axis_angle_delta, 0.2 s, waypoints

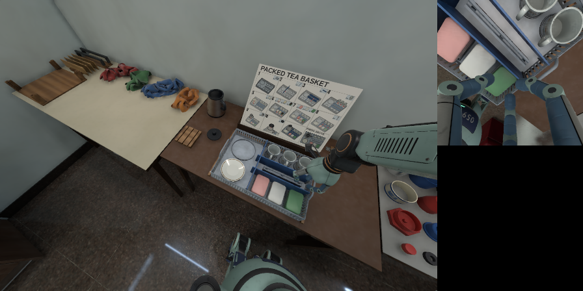R 358 30 146, 0 1 -100, 27 -96 -1, 31, tips 0 -35 146, 15 9 146, -15 9 146. Base. Head 28 58. Camera 34 243 698, 47 25 -85, 48 -88 0

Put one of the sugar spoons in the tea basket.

position: 11.5 -8.6 1.8; rotation: -0.01 0.00 1.00 31.9; gripper: 0.8; thumb: 0.0 1.6 -0.1; index: -0.2 -0.2 -0.1; middle: 0.3 -0.2 -0.1
base: 0.0 0.0 0.0
